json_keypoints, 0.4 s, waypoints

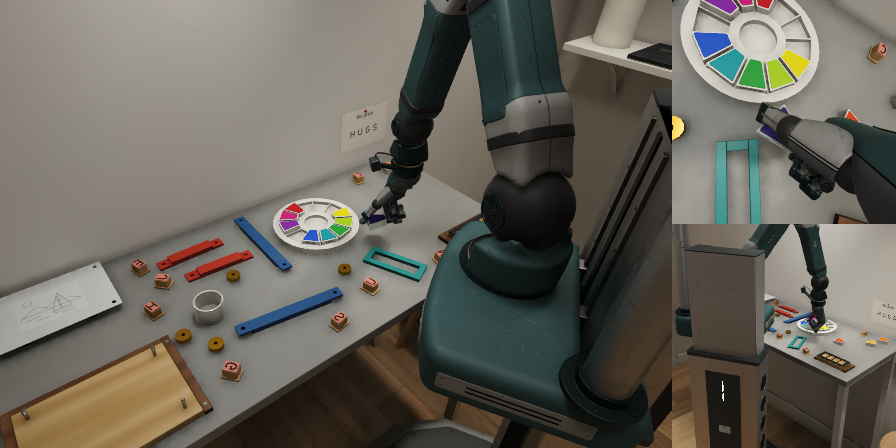R 271 -218 54, -38 47 -80, 51 -62 -60, 0, tips 79 79 80, 23 42 61, 5 40 64. Base. Camera 105 580 672, 29 -75 -60, -92 -38 3
{"arm": {"points": [316.9, -274.0, 149.9, 266.0, -211.9, 60.2, 276.2, -224.2, 48.1], "thumb": [78.6, 79.1, 80.1], "index": [22.5, 42.0, 60.9], "middle": [5.4, 40.5, 63.6]}, "base": [0.0, 0.0, 0.000]}

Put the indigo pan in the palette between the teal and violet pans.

{"arm": {"points": [439.9, -231.7, 149.2, 366.2, -199.6, 59.5, 380.8, -206.0, 47.4], "thumb": [75.7, 80.7, 80.5], "index": [22.4, 42.1, 60.9], "middle": [5.8, 40.6, 64.1]}, "base": [0.2, 0.0, 0.000]}
